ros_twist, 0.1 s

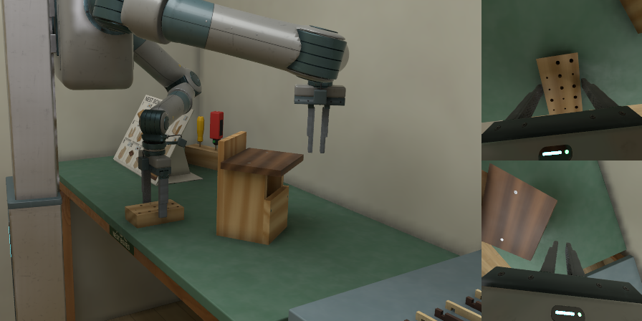R 585 -216 264, 0 0 -100, 89 -46 0, 20. L 222 81 36, 0 0 -100, 18 -98 0, 100. Base. Camera -179 -1509 599, 38 89 -25, 92 -38 3

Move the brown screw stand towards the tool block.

right_twist: {linear: {x: 0.000, y: 0.000, z: 0.000}, angular: {x: 0.00, y: 0.00, z: 0.00}}
right_gripper: {position: 0.020}
left_twist: {linear: {x: 0.000, y: 0.002, z: -0.009}, angular: {x: 0.00, y: 0.00, z: 0.00}}
left_gripper: {position: 0.100}
cmd_vel: {linear: {x: 0.000, y: 0.000}, angular: {z: 0.00}}
